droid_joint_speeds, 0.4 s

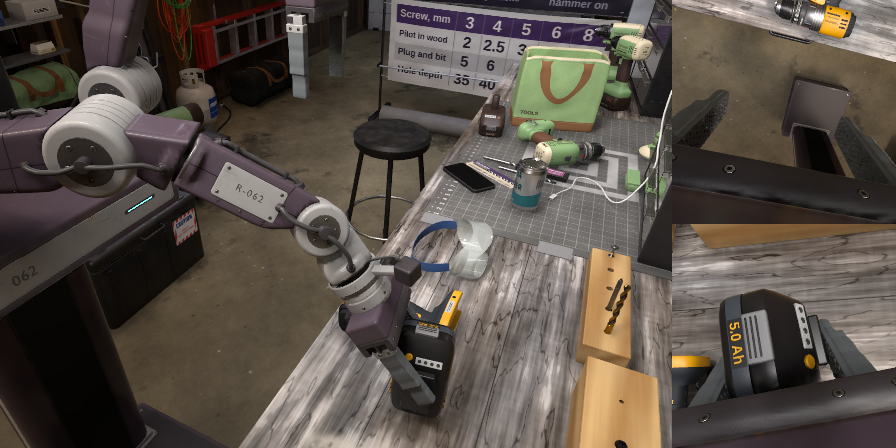R joints -27 73 50 -25 25 37, 668 75 101, 58 9 -81, 17 -99 1, 66. L joints 22 11 82 0 87 -22, 378 315 398, 0 0 -100, 0 -100 0, 110. Torso joints 801. Camera 754 -369 638, -38 74 -56, 89 45 0

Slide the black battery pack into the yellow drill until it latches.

[0.08, -0.08, 0.18, 0.33, -0.17, -0.47, 0.49, 0.00, -0.01, 0.01, 0.00, 0.00, 0.00, 0.00, 0.000]
